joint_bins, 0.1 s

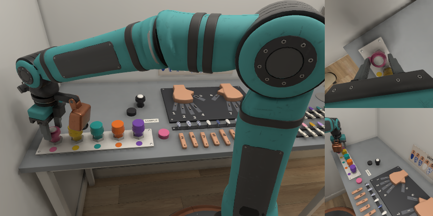R joints -73 3 108 1 63 166, 245 607 57, 1 12 -99, 100 -7 0, 51. Camera -226 234 527, 81 3 -59, 8 -100 5

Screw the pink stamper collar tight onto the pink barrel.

129 129 128 132 129 91 117
